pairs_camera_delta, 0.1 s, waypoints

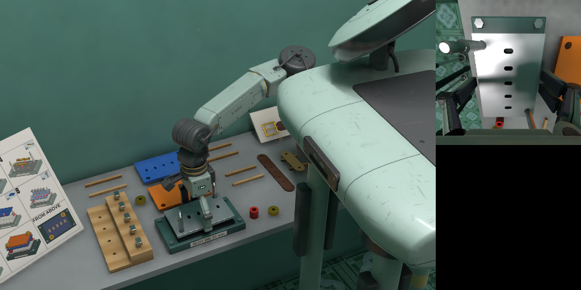R -50 179 1419, 5 82 57, -40 -51 76, 113. Base. Camera 1774, -5 -82 -57

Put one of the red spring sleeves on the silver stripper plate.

position x=-1 y=-25 z=-17 rotation rx=-0.2 ry=-0.1 rz=-0.3 | base forward=+0 left=-1 turn_left=+0.0
